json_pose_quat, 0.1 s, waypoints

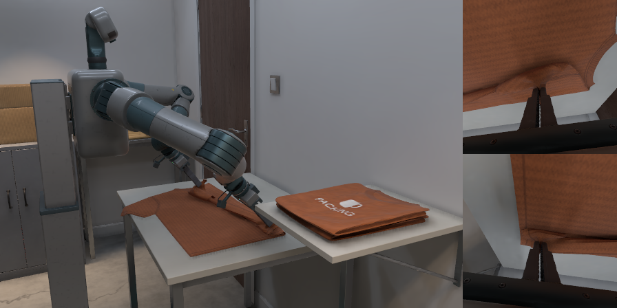R 557 -332 842, 62 0 -78, 0 100 0, 4. L 459 137 872, 60 1 -80, 0 100 1, 4. Base. Camera -120 -1531 1411, 40 89 -23, 91 -41 -1
{"right": {"position": [0.557, -0.332, 0.842], "rotation": [0.330, 0.001, 0.944, -0.001], "gripper": 0.004}, "left": {"position": [0.459, 0.137, 0.872], "rotation": [0.315, 0.000, 0.949, 0.003], "gripper": 0.004}, "base": [0.000, 0.000, 0.000]}

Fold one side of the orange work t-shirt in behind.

{"right": {"position": [0.582, -0.332, 0.861], "rotation": [0.319, 0.001, 0.948, 0.001], "gripper": 0.000}, "left": {"position": [0.508, 0.137, 0.921], "rotation": [0.321, 0.000, 0.947, -0.001], "gripper": 0.000}}
